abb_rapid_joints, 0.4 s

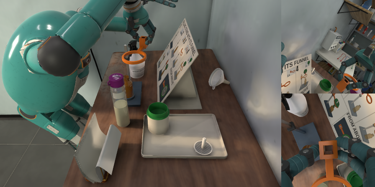R joints 132 78 -62 111 -60 84 -94, 459 -109 304, 13 40 -91, 96 -29 1, 20, tips 0 -19 145, 12 19 146, -12 19 146. L joints 76 55 0 126 -103 50 -50, 518 63 413, 51 -86 4, -78 -44 45, 126, tips 0 75 145, 12 -74 147, -12 -74 147. Torso joints 338. Camera 557 -866 613, -13 79 -60, 99 11 -7
T_ROB_R: MoveAbsJ [131.5,78.4,-62.1,110.7,-60.1,84.3,-94.2], vmax, fine, tool0;
T_ROB_R: g_MoveTo 20.2;
T_ROB_R: Set_thumb [0.0,-18.5,144.8];
T_ROB_R: Set_index [11.5,18.6,146.3];
T_ROB_R: Set_middle [-11.5,18.9,146.2];
T_ROB_L: MoveAbsJ [76.1,55.1,-0.2,126.2,-103.3,50.4,-50.0], vmax, fine, tool0;
T_ROB_L: g_MoveTo 126.1;
T_ROB_L: Set_thumb [0.0,75.1,145.4];
T_ROB_L: Set_index [11.5,-74.1,146.5];
T_ROB_L: Set_middle [-11.5,-74.1,146.5];
Set_torso [338.1];

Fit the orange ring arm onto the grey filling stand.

T_ROB_R: MoveAbsJ [133.4,69.2,-59.1,116.5,-56.6,82.0,-93.5], vmax, fine, tool0;
T_ROB_R: g_MoveTo 5.5;
T_ROB_R: Set_thumb [0.0,1.9,136.1];
T_ROB_R: Set_index [11.5,2.6,140.4];
T_ROB_R: Set_middle [-11.5,2.8,140.2];
